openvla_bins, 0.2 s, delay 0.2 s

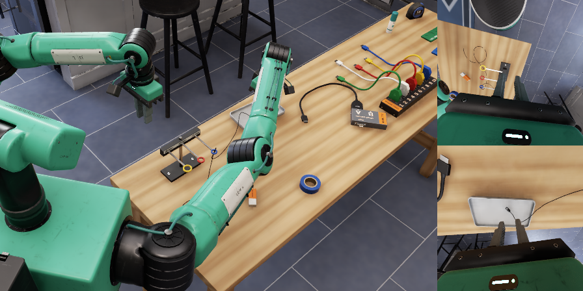R 133 -148 1585, -19 58 79, -65 53 -55, 24. L -193 -78 1233, -4 69 72, -71 -53 47, 20. Base. Camera 1119, 4 -69 -72

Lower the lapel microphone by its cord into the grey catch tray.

129 132 107 128 128 128 56 128 128 128 128 128 128 47 128 128 128
